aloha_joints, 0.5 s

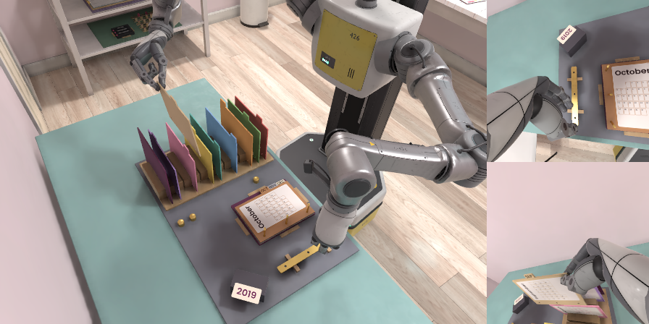R joints 139 45 -146 83 -138 -15 0, 764 -84 291, 16 85 -50, 97 -23 -10, 0, tips 18 45 133, 18 57 135, 7 48 68, -11 45 61. L joints 65 69 -46 92 86 -103 61, 634 402 94, -51 -23 -83, -75 -36 56, 32, tips 15 -27 134, 25 -75 135, 7 -75 135, -11 -44 71. Torso joints 521. Base. Camera 1092 633 853, -43 -51 -75, -77 64 1
[1.135, 1.198, -0.795, 1.609, 1.502, -1.804, 1.061, 0.31, 0.015, -0.027, 0.134, 0.025, -0.075, 0.135, 0.007, -0.075, 0.135, -0.011, -0.044, 0.071, 2.423, 0.787, -2.547, 1.446, -2.409, -0.268, -0.003, 0.00, 0.018, 0.045, 0.133, 0.018, 0.057, 0.135, 0.007, 0.048, 0.068, -0.011, 0.045, 0.061, 0.521, 0.000, 0.000, 0.000]

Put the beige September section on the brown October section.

[1.136, 1.197, -0.796, 1.610, 1.501, -1.804, 1.062, 0.31, 0.014, -0.026, 0.134, 0.025, -0.075, 0.135, 0.007, -0.075, 0.135, -0.011, -0.044, 0.071, 2.552, 0.702, -2.495, 1.678, -2.052, 0.035, 0.269, 0.00, 0.023, 0.085, 0.108, 0.027, 0.016, 0.108, 0.007, 0.049, 0.067, -0.011, 0.046, 0.061, 0.521, 0.000, 0.000, 0.000]
